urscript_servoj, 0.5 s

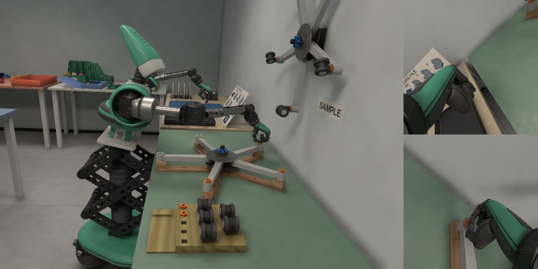R joints 100 17 -90 54 66 -57 39, 743 -79 85, 1 0 -100, 100 9 1, 0, tips 18 39 103, 20 53 103, 7 44 67, -10 41 60, -21 40 54. L joints 88 95 -59 116 89 -69 17, 480 398 207, 0 -1 -100, -99 10 0, 0, tips 21 -44 80, 18 -48 125, 6 -44 74, -10 -40 66, -22 -39 60. Torso joints 170. Base. Camera 277 -1485 590, 9 95 -31, 100 -8 6
servoj([1.7523, 0.2919, -1.5693, 0.9353, 1.1587, -1.0024, 0.6769]) # right
rq_move(255) # right
set_thumb([0.018, 0.039, 0.103]) # right
set_index([0.020, 0.053, 0.103]) # right
set_middle([0.007, 0.044, 0.067]) # right
set_ring([-0.010, 0.041, 0.060]) # right
set_little([-0.021, 0.040, 0.054]) # right
servoj([1.5411, 1.6665, -1.0318, 2.0189, 1.5475, -1.1982, 0.2905]) # left
rq_move(255) # left
set_thumb([0.021, -0.044, 0.080]) # left
set_index([0.018, -0.048, 0.125]) # left
set_middle([0.006, -0.044, 0.074]) # left
set_ring([-0.010, -0.040, 0.066]) # left
set_little([-0.022, -0.039, 0.060]) # left
set_torso([0.170])
set_base([0.000, 0.000, 0.0000])

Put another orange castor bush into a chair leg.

servoj([1.8229, 0.5219, -1.5917, 1.2576, 1.1291, -1.1147, 0.8544]) # right
rq_move(199) # right
set_thumb([0.016, 0.022, 0.107]) # right
set_index([0.016, 0.072, 0.107]) # right
set_middle([0.006, 0.044, 0.075]) # right
set_ring([-0.010, 0.042, 0.065]) # right
set_little([-0.021, 0.040, 0.058]) # right
servoj([1.5403, 1.6658, -1.0326, 2.0185, 1.5467, -1.1975, 0.2907]) # left
set_thumb([0.021, -0.045, 0.080]) # left
set_middle([0.007, -0.044, 0.074]) # left
set_ring([-0.010, -0.040, 0.067]) # left
set_little([-0.022, -0.038, 0.060]) # left
set_base([0.000, 0.000, 0.0002])
